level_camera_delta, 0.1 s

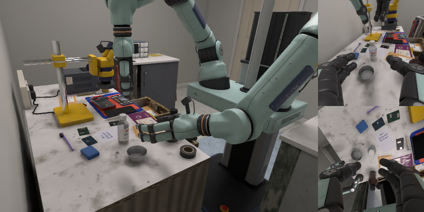R -106 231 690, 6 100 -3, -13 4 99, 48, tips 0 -39 176, 15 32 177, -15 32 177. L -6 324 596, -78 33 53, 57 4 82, 85, tips 0 54 177, 15 -53 178, -15 -53 178. Camera 459, 2 39 92, 100 -5 0

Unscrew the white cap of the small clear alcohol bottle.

R489509491504513506502t500501501i500503501m500503501 L489514514502498496501t500500500i500500500m500500500
